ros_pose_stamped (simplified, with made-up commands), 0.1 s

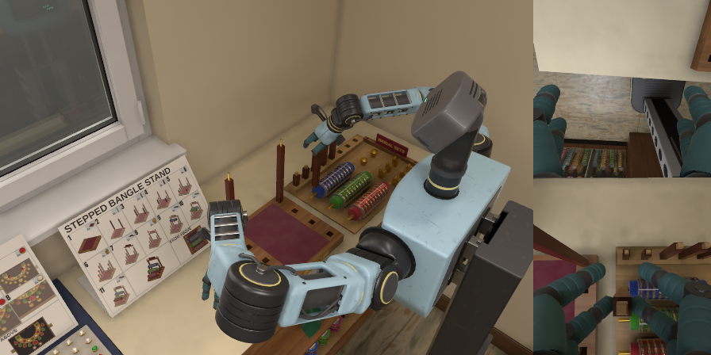R 526 -254 251, 50 -4 -86, -6 -100 1, 30, tips 19 -23 131, 19 23 131, -19 15 129, -19 -15 129. L 368 300 256, 0 0 -100, 0 -100 0, 112, tips 19 66 131, 19 -66 131, -19 -66 131, -19 66 131. Base. Camera -126 751 1174, 48 -57 -66, -76 -65 0
right_pose: {position: {x: 0.5255, y: -0.2544, z: 0.2511}, orientation: {x: 0.965, y: -0.030, z: 0.261, w: 0.012}}
right_gripper: {position: 0.0295}
right_thumb: {thumb_x: 0.0186, thumb_y: -0.0228, thumb_z: 0.1311}
right_index: {index_x: 0.0186, index_y: 0.0229, index_z: 0.1313}
right_middle: {middle_x: -0.0186, middle_y: 0.0148, middle_z: 0.1289}
right_ring: {ring_x: -0.0186, ring_y: -0.0145, ring_z: 0.1293}
left_pose: {position: {x: 0.3678, y: 0.2996, z: 0.2561}, orientation: {x: -1.000, y: 0.000, z: 0.001, w: 0.000}}
left_gripper: {position: 0.1117}
left_thumb: {thumb_x: 0.0186, thumb_y: 0.0661, thumb_z: 0.1310}
left_index: {index_x: 0.0186, index_y: -0.0662, index_z: 0.1310}
left_middle: {middle_x: -0.0186, middle_y: -0.0662, middle_z: 0.1310}
left_ring: {ring_x: -0.0186, ring_y: 0.0662, ring_z: 0.1310}
base: {forward: 0.0000, left: 0.0000, turn_left: 0.000}

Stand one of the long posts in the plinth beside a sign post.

right_pose: {position: {x: 0.5254, y: -0.1846, z: 0.2445}, orientation: {x: 0.965, y: -0.028, z: 0.260, w: 0.009}}
right_gripper: {position: 0.0298}
right_thumb: {thumb_x: 0.0186, thumb_y: -0.0231, thumb_z: 0.1314}
right_index: {index_x: 0.0186, index_y: 0.0232, index_z: 0.1313}
right_middle: {middle_x: -0.0186, middle_y: 0.0036, middle_z: 0.1242}
right_ring: {ring_x: -0.0186, ring_y: -0.0033, ring_z: 0.1245}
left_pose: {position: {x: 0.3678, y: 0.2997, z: 0.2561}, orientation: {x: -1.000, y: 0.000, z: 0.001, w: -0.001}}
